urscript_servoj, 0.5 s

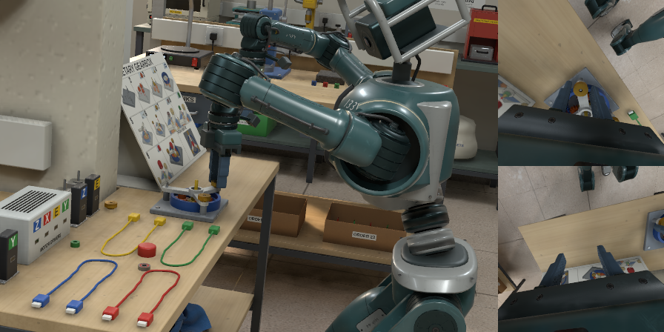R joints 119 56 -96 113 -68 101 -123, 386 -237 173, 0 0 -100, -1 100 0, 60. L joints 111 15 -106 102 -72 77 -61, 397 2 58, 1 0 -100, -59 81 0, 35. Torso joints 311. Base. Camera 38 1747 574, 16 -95 -26, -98 -19 9
servoj([2.0854, 0.9851, -1.6713, 1.9753, -1.1804, 1.7572, -2.1384]) # right
rq_move(116) # right
servoj([1.9364, 0.2575, -1.8441, 1.7793, -1.2622, 1.3400, -1.0714]) # left
rq_move(175) # left
set_torso([0.311])
set_base([0.000, 0.000, 0.0000])

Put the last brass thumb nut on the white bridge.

servoj([1.9274, 0.2603, -1.8344, 1.7789, -1.2704, 1.3476, -1.1567]) # left
rq_move(255) # left
set_base([0.000, 0.000, -0.0002])
